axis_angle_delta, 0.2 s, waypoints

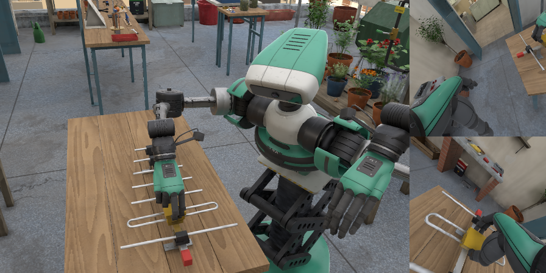R 611 13 104, 2 -1 -100, 41 91 0, 39, tips 15 18 124, 24 72 125, 6 73 125, -10 43 57, -22 42 51. L 451 390 263, 0 0 -100, -100 0 0, 96, tips 15 12 123, 21 -106 124, 4 -106 125, -13 -107 122, -28 -104 102. Base. Camera 1040 599 758, -58 -64 -51, -75 66 3

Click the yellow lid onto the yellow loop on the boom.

right position: 0.0 0.0 -1.0; rotation: -0.75 0.66 0.03 0.2; gripper: 2.4; thumb: 0.9 5.9 -3.2; index: -0.3 -3.1 -1.2; middle: -0.1 -3.1 -1.4; ring: 0.0 0.0 -0.1; little: 0.1 0.0 0.0
left position: 0.1 0.0 0.0
base: 0.0 0.0 0.0
